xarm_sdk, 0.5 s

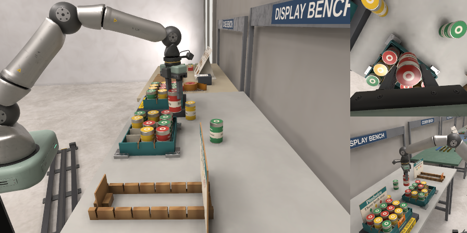R 647 69 184, 0 0 -100, 48 -88 0, 51. Base. Camera 467 -835 449, 18 91 -36, 98 -21 -5
arm.set_servo_cartesian([647.4, 68.5, 184.3, 179.9, -0.2, 28.9])
arm.set_gripper_position(391)
base.move(0.0, 0.0, 0.0)

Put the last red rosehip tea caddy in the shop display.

arm.set_servo_cartesian([553.0, 83.0, 176.5, 180.2, 0.3, 29.9])
arm.set_gripper_position(316)
base.move(0.0, 0.1, 0.0)
